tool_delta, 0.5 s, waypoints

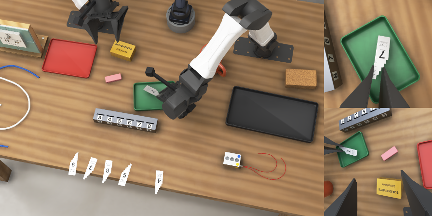R -260 1491 864, 21 83 -52, -94 32 13, 75. L -95 1604 717, -41 89 19, 61 12 79, 15. Camera 1647, -5 92 39, 100 5 0

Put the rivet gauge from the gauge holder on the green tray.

L502498501497503493496
